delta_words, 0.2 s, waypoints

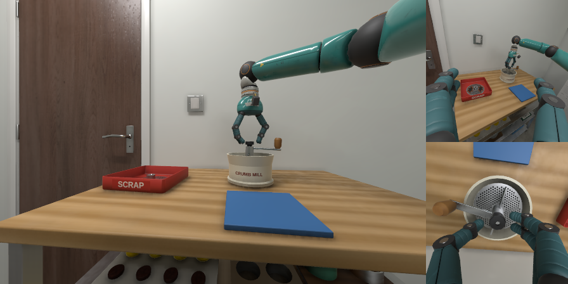R 130 -8 500, 0 100 0, -100 0 -4, 45, tips 0 -31 145, 12 29 146, -12 31 147. L -308 -177 145, 59 7 81, 81 -8 -58, 126, tips 0 75 145, 12 -74 147, -12 -74 147. Base. Head -25 0. Camera 141, 0 0 100, 100 0 0

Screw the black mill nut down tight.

R right 5 up 29 near 3 tipaway 1 open 24t500488501i500513501m500512500 L right 0 B500500500 E500500
